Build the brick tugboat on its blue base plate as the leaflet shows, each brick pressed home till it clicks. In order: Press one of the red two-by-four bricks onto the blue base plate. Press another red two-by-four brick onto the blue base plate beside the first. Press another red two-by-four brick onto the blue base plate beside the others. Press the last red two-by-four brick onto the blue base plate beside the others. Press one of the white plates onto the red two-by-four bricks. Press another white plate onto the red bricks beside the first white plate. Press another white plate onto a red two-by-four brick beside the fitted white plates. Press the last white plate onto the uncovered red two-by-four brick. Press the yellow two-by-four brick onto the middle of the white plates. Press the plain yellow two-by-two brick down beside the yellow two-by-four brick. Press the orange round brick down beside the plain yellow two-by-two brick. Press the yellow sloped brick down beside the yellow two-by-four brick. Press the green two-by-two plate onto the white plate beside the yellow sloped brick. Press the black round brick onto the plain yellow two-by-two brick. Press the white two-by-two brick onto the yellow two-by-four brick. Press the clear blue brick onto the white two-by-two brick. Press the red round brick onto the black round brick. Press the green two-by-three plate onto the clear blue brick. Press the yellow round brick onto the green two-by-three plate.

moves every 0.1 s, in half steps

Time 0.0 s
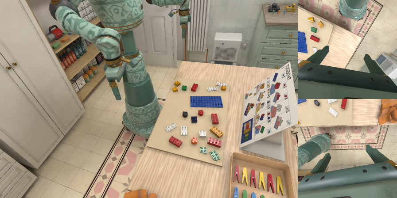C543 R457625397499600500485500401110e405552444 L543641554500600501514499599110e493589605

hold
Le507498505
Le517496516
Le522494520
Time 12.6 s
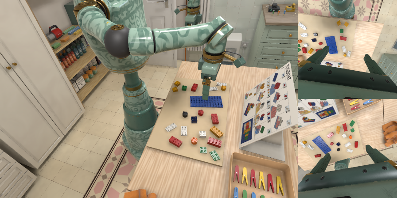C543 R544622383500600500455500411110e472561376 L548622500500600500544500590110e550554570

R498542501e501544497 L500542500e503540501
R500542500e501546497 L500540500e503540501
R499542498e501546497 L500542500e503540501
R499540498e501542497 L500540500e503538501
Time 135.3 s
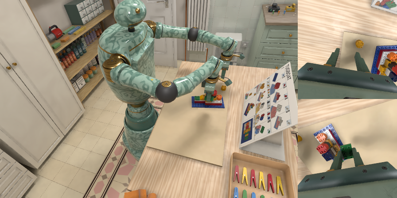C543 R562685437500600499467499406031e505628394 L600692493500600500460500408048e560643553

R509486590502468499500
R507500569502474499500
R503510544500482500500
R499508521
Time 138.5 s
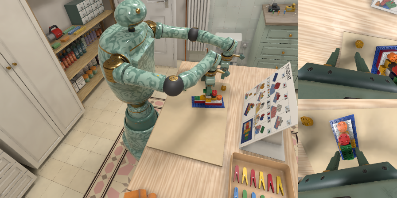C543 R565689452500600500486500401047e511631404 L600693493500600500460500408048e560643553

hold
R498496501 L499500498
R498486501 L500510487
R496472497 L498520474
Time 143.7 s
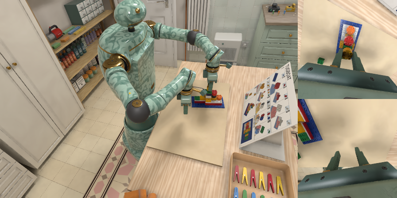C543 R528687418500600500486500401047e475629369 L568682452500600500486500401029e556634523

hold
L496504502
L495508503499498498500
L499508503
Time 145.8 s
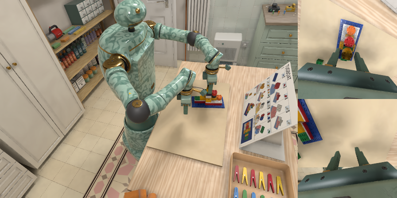C543 R527687418500600500486500401047e475629369 L568685453501600500486500401045e556636523

L498496501
L498484501
L500470504
L503458519
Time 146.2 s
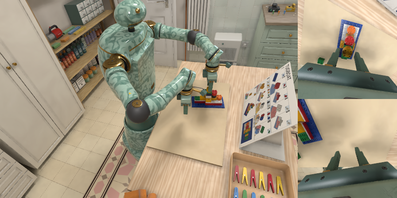C543 R527687418500600500486500401047e475629369 L568680453501600500486500401045e556634524

L505452540500500500535
L510460562
L513470581
L514476587
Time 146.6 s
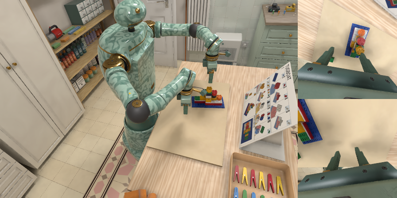C543 R527687418500600500486500401047e475629369 L570672468501600500486500401080e560629536

L512480588
L511482587
L513486581
L510496562
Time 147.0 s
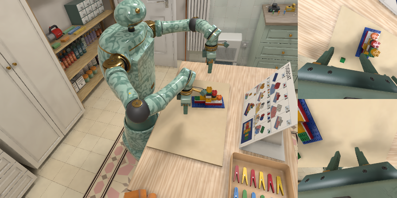C543 R527687418500600500486500401047e474629369 L573669486501600499487500401080e562627555

L505506540
L501506520
hold
hold
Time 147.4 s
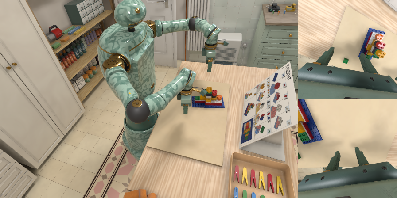C543 R527687418500600500486500401047e475629369 L574670490501600500486500401080e562627560

hold
hold
hold
hold
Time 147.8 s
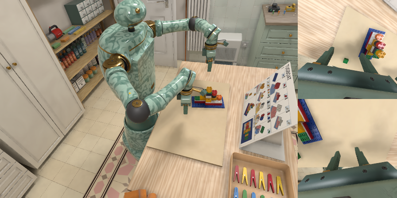C543 R527687418500600500486500401047e475629369 L574670490501600500486500401080e562627560

hold
hold
hold
hold
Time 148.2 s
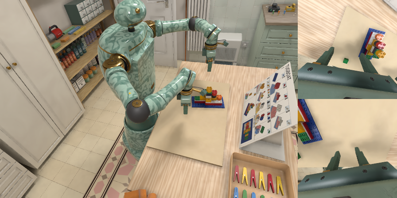C543 R527687418500600500486500401047e475629369 L574670490501600500486500401080e562627560

done
